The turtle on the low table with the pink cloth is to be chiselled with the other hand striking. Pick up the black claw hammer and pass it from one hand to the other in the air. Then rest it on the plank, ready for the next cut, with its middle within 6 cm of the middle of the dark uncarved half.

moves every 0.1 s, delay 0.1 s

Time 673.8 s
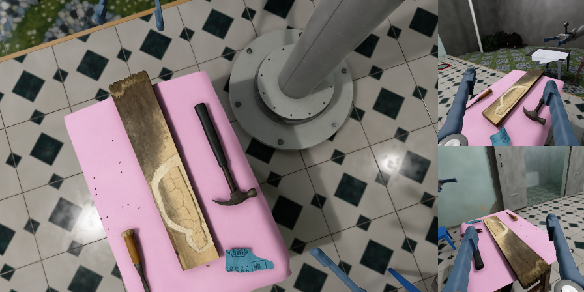C583 R448677340491507401400495508124e514628441 L536664204414507551551526582124e609620243

hold
R501499498501499500500 L499502502499500499500
R502498495502498501460 L497505505497500497460
R503495491504495501460 L493510512493501493460
R505492486506492502460 L489515518490501489460
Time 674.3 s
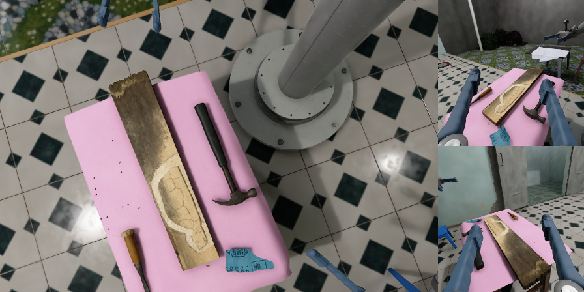C583 R448677339494509401400495506084e513627442 L535665205415512551552527581083e611623246

R506490481509490503470 L486519524487501487460
R507490478512489503500 L484522527486502486469
R507490477513489504500 L484524528485503485500
R507492478514489504500 L483525529485504484500
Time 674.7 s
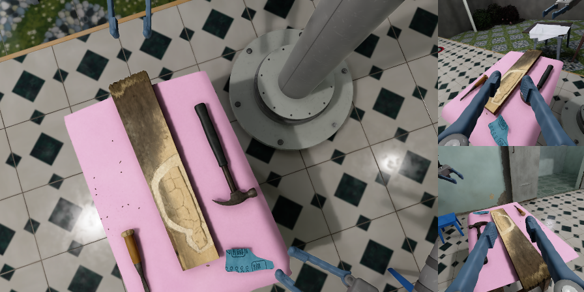C583 R450674332504520402401492494054e506624444 L531672213419532549558530576037e614631255

R507493479515490504500 L484527528485504484500
R506494480516491504500 L483528529485505484500e495513522
R506496481516491505500 L483529529485506485500e491511521
R506497483516491505500 L483530529485507485500
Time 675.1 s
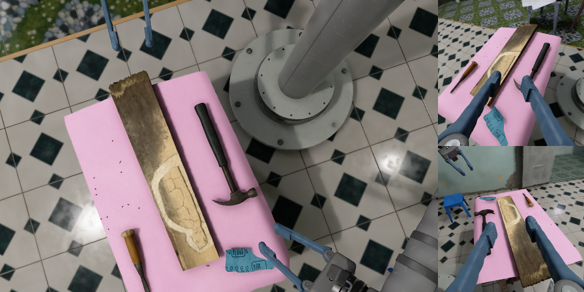C583 R453671324515541410403489478054e485612446 L524683225432559544570531565037e614637266

R505499484516492504500 L484532530485507484500
R505500485516493504500 L484533530485508484500
R504502486516493504500 L483534529486507485500
R504502486516493504500 L483536529486508485500
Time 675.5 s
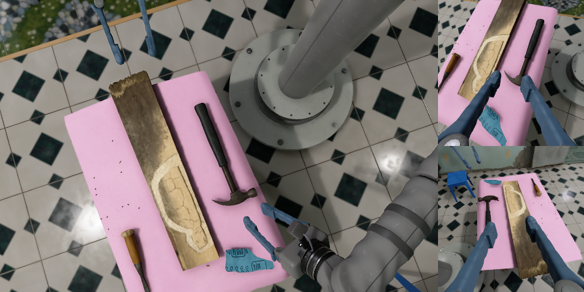C583 R455671318521556420406489468054e472603443 L519693235447576538579528554037e611639270

R503504488515493504500 L484538528485507485500
R503505490514493504500 L484539528484506485500
R502505492512494504500 L486539526484504485500
R502503494509496503500 L487538523484503486500
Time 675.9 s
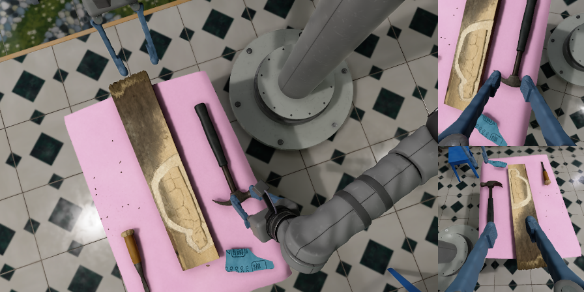C583 R456673314524571433410491458054e460598435 L513707245465590527588521542037e604641276

R501502496505498502500 L489533518486502488500
L492525513489501492500
L495515508493500495500
L498507504
